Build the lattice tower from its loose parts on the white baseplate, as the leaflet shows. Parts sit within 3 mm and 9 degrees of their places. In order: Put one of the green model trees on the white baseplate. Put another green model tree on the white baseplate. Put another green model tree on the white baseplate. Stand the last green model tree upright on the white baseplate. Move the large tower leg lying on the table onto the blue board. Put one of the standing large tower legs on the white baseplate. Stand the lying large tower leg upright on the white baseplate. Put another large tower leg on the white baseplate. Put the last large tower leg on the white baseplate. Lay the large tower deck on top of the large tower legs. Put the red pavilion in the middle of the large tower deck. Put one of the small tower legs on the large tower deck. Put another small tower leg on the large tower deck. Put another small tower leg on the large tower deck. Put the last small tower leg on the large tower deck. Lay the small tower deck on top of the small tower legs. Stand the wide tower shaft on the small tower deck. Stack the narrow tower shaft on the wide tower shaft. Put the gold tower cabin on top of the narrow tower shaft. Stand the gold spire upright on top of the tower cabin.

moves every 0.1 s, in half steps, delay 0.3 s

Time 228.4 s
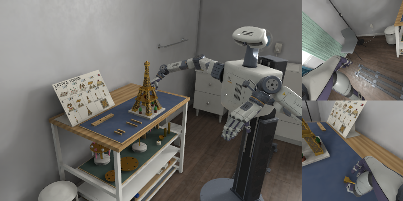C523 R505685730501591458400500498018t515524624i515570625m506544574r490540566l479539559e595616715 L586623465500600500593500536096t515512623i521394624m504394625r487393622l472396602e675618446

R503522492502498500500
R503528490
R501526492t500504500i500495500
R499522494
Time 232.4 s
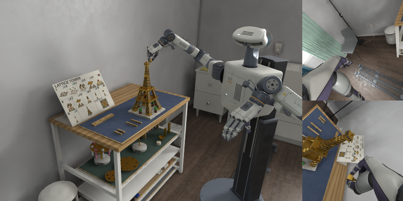C523 R500607695472587541417500444005t516532624i516559625m507545564r490543556l478542551e597606716 L587623464500600500593500536096t515512623i521394624m504394625r487393622l472396602e675618446

R493470427526478525500
R493470429526478525500
R493472429526478525500
R493472429524478526500
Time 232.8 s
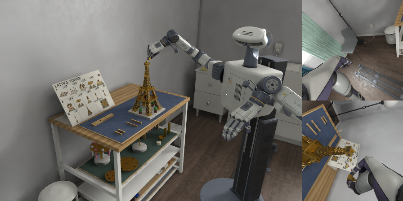C523 R498600681454573551426500432005t516532624i516559625m507545564r490543556l478542551e593606715 L587623464500600500593500536096t515512623i521394624m504394625r487393622l472396602e675618446

R492482435522480526500
R493498443520480526500
R496508461514486519500
R500508482t501507499i501493498
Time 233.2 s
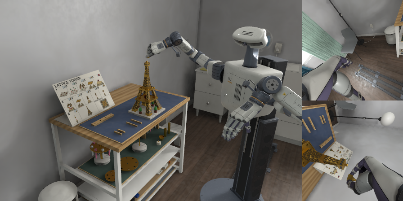C523 R496594669437557553435500424005t516532624i516559625m507545564r490543556l478542551e589606714 L587623464500600500593500536096t515512623i521394624m504394625r487393622l472396602e675618446

Ri501494498
R500500500500498500500
hold
Rt500506498
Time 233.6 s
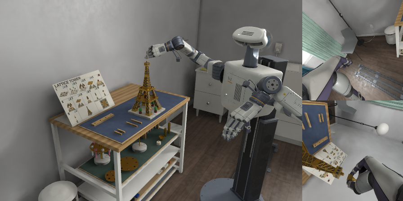C523 R495594661426542552443500418005t516532624i516559625m507545564r490543556l478542551e589605714 L587623464500600500593500536096t515512623i521394624m504394625r487393622l472396602e675618446

R500502500
R502510498
R502520498500500502500
R502522498
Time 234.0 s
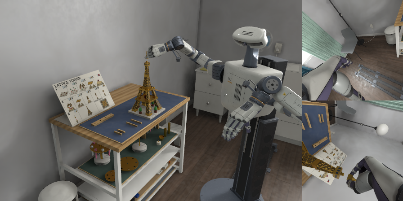C523 R495594661425542551444500417005t516532624i516559625m507545564r490543556l478542551e590605714 L587623464500600500593500536096t515512623i521394624m504394625r487393622l472396602e675618446

R502518500
R500516500
R500516500
R500516500
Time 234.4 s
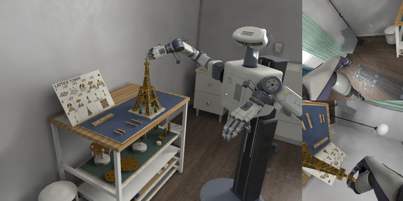C523 R495597660425542551443500418005t516532624i516559625m507545564r490543556l478542551e592605715 L587623464500600500593500536096t515512623i521394624m504394625r487393622l472396602e675618446

R500514500
R500510500
hold
Rt501508498i501492498
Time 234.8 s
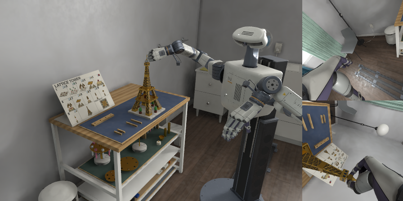C523 R495600660425542551443500418005t516532624i516559625m507545564r490543556l478542551e593605715 L587623464500600500593500536096t515512623i521394624m504394625r487393622l472396602e675618446

Rt502510497i502490497m500500499
Rt502511497i502488496
Rt501506498i501494498
R498500500t500499500i500501500m500500501
Rt500497500i500503500
Rt500496500i499504500
R500500500500502500500t500494500i499507500m500500502r500499502l500499501
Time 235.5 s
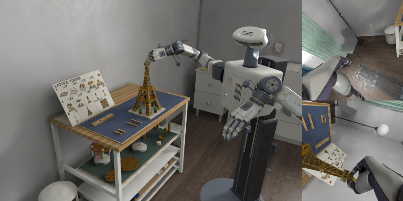C523 R495601660425541551444500417004t515533624i516559625m507545563r490543556l478542551e594605715 L587623464500600500593500536096t515512623i521394624m504394625r487393622l472396602e675618446

Rt500496500m500498504r500497503l500500503
R506492497m500499503r500498506l500499504
R513480491m500498505r500499504
R526466484t501488500i500512500m500498504r500500503l501497504
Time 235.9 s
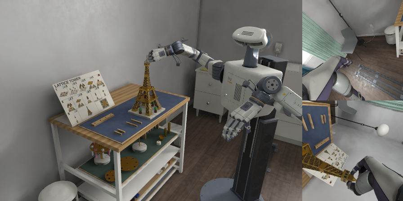C523 R495601660425542552443500418011t514528624i515564625m507545564r490542556l478542551e594605715 L587623464500600500593500536096t515512623i521394624m504394625r487393622l472396602e675618446

R534454477t501478501i500522500m500499504r500500502l501498503
R549450470i500519500m499502504r500500502l501499503
R565452466t500489500r500500502
R575464467r500500502
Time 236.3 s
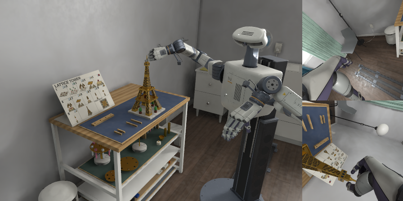C523 R497597659425542552443500418018t515524624i515570625m507542570r490540562l478540556e592605715 L587623464500600500593500536096t515512623i521394624m504394625r487393622l472396602e675618446

R575476473m500500501r500500502l500500501
R564486478
R552492483
R533496489
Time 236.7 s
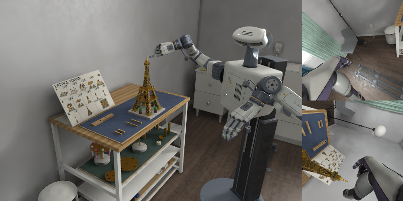C523 R509589653425541552443500418047t515505624i515589625m506544574r490540565l479539559e587605714 L587623464500600500593500536096t515512623i521394624m504394625r487393622l472396602e675618446

hold
R502500498
hold
hold
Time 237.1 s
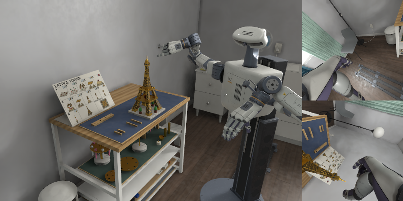C523 R520586649425541552443500418047t515504624i515589625m506544574r490540566l479539560e585605713 L587623464500600500593500536096t515512623i521394624m504394625r487393622l472396602e675618446

hold
hold
hold
hold
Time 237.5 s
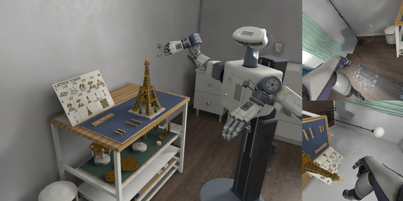C523 R520586649425542552443500418047t515504624i515589625m506544574r490540566l479539560e584605713 L587623464500600500593500536096t515512623i521394624m504394625r487393622l472396602e675618446

hold
hold
hold
hold
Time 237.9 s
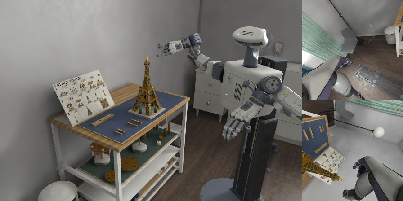C523 R520586649425542552443500418047t515504624i515589625m506544574r490540566l479539560e584605713 L587623464500600500593500536096t515512623i521394624m504394625r487393622l472396602e675618446

hold
hold
hold
hold
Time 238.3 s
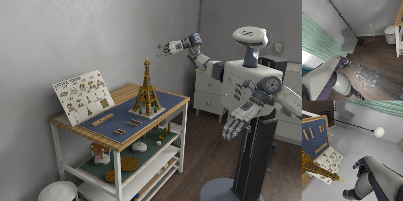C523 R520586649425542552443500418047t515504624i515589625m506544574r490540566l479539560e584605713 L587623464500600500593500536096t515512623i521394624m504394625r487393622l472396602e675618446

done
